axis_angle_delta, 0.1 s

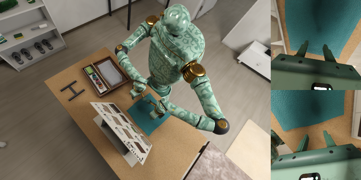R 390 122 865, 2 -1 -100, 98 18 1, 50. L 347 314 863, 4 0 -100, -98 -18 -4, 50. Base. Camera 663 434 1745, -29 -36 -88, -88 47 10

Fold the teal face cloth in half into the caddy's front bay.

right position: -1.3 3.7 0.0; rotation: 0.07 0.84 0.54 0.8
left position: -1.3 3.5 -0.1; rotation: 0.23 0.93 0.30 1.4
base: 0.0 0.0 0.0
